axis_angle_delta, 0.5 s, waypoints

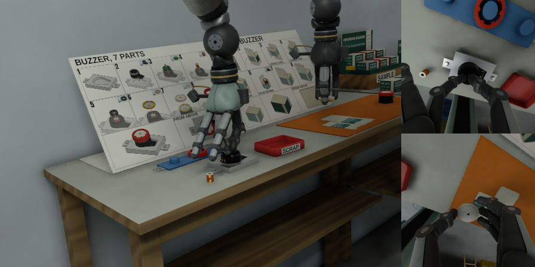R 350 -364 97, 2 -3 -100, 26 -96 3, 39, tips 0 -29 145, 23 25 147, 0 28 147, -23 25 146. L 441 -8 45, -1 0 -100, -1 -100 0, 1, tips 0 9 145, 23 -103 129, 0 -10 147, -23 -103 129. Base. Camera -58 764 318, 58 -78 -25, -81 -58 -9

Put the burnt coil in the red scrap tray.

right position: 0.0 0.0 0.0; gripper: 2.4; thumb: 0.0 0.2 0.0; index: 0.0 -0.1 0.0; middle: 0.0 -0.4 -0.1
left position: 0.0 0.0 0.6; rotation: -0.75 -0.63 0.18 0.1; gripper: 0.0; thumb: 0.0 -0.9 -0.4; index: 0.0 1.1 0.9; middle: 0.0 1.7 -0.7; ring: 0.0 1.1 0.9
base: 0.0 0.0 0.0
